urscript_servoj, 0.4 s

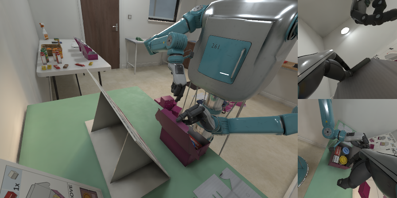R joints 55 25 -67 113 53 -80 13, 377 -20 182, -9 -17 -98, 45 87 -19, 32, tips 15 14 125, 15 79 125, 6 43 74. L joints 26 32 -74 85 -101 -69 136, 501 123 184, 96 -20 -17, -17 1 -98, 0, tips 15 -43 124, 16 -55 126, 6 -45 63. Torso joints 401. Base. Camera 810 326 465, -55 -66 -51, -80 59 10
servoj([0.9586, 0.4359, -1.1711, 1.9681, 0.9265, -1.4042, 0.2294]) # right
rq_move(171) # right
set_thumb([0.015, 0.014, 0.125]) # right
set_index([0.015, 0.079, 0.125]) # right
set_middle([0.006, 0.043, 0.074]) # right
servoj([0.4603, 0.5508, -1.2837, 1.4855, -1.7703, -1.2073, 2.3771]) # left
rq_move(255) # left
set_thumb([0.015, -0.043, 0.124]) # left
set_index([0.016, -0.055, 0.126]) # left
set_middle([0.006, -0.045, 0.063]) # left
set_torso([0.401])
set_base([0.000, 0.000, 0.0000])

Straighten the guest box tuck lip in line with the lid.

servoj([0.9582, 0.4361, -1.1711, 1.9667, 0.9267, -1.4030, 0.2282]) # right
rq_move(170) # right
set_index([0.015, 0.078, 0.126]) # right
servoj([0.3410, 0.7400, -1.2234, 1.9917, -1.3235, -1.0538, 1.9349]) # left
set_thumb([0.016, -0.049, 0.122]) # left
set_index([0.017, -0.047, 0.123]) # left
set_middle([0.006, -0.045, 0.062]) # left
